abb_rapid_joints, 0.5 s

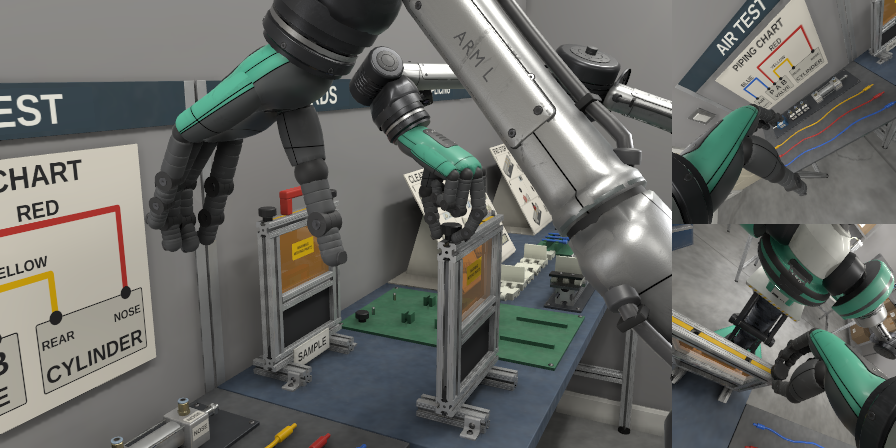R joints 117 3 -103 63 148 -108 -115, 398 47 277, 1 0 -100, -100 4 -1, 17, tips 14 26 125, 24 60 125, 7 56 126, -10 40 60, -21 40 54. L joints 8 78 42 109 84 -101 12, 381 460 359, 0 0 -100, -100 0 0, 96, tips 15 12 123, 21 -106 124, 4 -106 125, -13 -107 122, -28 -104 102. Torso joints 295. Base. Camera 105 806 465, 51 -83 -21, -85 -52 -2
T_ROB_R: MoveAbsJ [117.2,2.7,-103.0,63.1,148.5,-107.8,-114.6], vmax, fine, tool0;
T_ROB_R: g_MoveTo 17.3;
T_ROB_R: Set_thumb [13.6,25.7,124.6];
T_ROB_R: Set_index [23.5,59.8,125.5];
T_ROB_R: Set_middle [6.9,56.2,125.9];
T_ROB_R: Set_ring [-9.6,40.0,59.8];
T_ROB_R: Set_little [-21.1,39.6,54.2];
T_ROB_L: MoveAbsJ [8.5,78.4,42.0,109.4,83.7,-101.4,11.7], vmax, fine, tool0;
T_ROB_L: g_MoveTo 96.0;
T_ROB_L: Set_thumb [15.0,12.0,123.1];
T_ROB_L: Set_index [21.1,-105.7,124.2];
T_ROB_L: Set_middle [4.0,-106.2,125.3];
T_ROB_L: Set_ring [-12.6,-106.9,121.5];
T_ROB_L: Set_little [-28.1,-104.4,102.2];
Set_torso [294.6];
Set_base [0.0,0.0,0.0];

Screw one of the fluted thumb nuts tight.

T_ROB_R: MoveAbsJ [113.7,26.5,-94.2,91.6,136.5,-71.1,-54.0], vmax, fine, tool0;
T_ROB_R: g_MoveTo 1.2;
T_ROB_R: Set_thumb [17.5,39.7,121.4];
T_ROB_R: Set_index [22.4,54.5,124.0];
T_ROB_R: Set_middle [5.9,49.2,122.9];
T_ROB_R: Set_ring [-9.5,41.0,57.0];
T_ROB_R: Set_little [-21.2,40.9,51.5];
T_ROB_L: MoveAbsJ [8.4,78.0,42.1,109.6,83.4,-101.6,11.6], vmax, fine, tool0;
Set_torso [296.1];
Set_base [0.1,0.0,0.0];
